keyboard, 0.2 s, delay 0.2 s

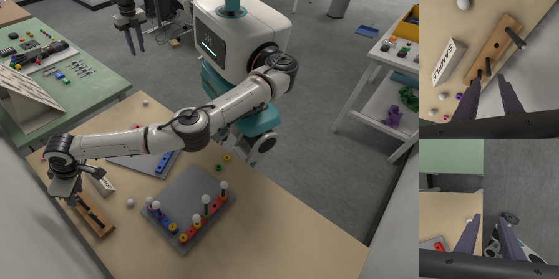R -332 577 1008, 0 100 0, 75 0 66, 35. L -420 677 327, -31 95 1, -1 0 -100, 35. Base. Camera 804, 0 77 63, 100 0 0

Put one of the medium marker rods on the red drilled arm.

L> f16
